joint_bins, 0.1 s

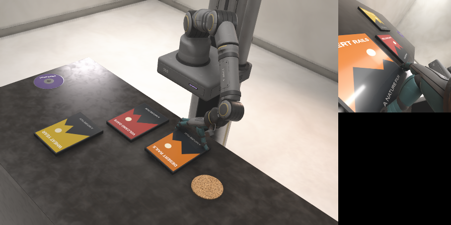R joints -58 59 -6 72 -20 81 154, 377 291 11, 7 -4 -100, 1 -100 4, 81, tips 14 -30 90, 18 109 91, 4 107 93. Torso joints 504. Camera 1227 895 879, -62 -52 -59, -70 71 10

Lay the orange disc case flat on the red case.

125 137 126 113 126 144 126 255 128 128 128 128 128 128 128 128 128 128
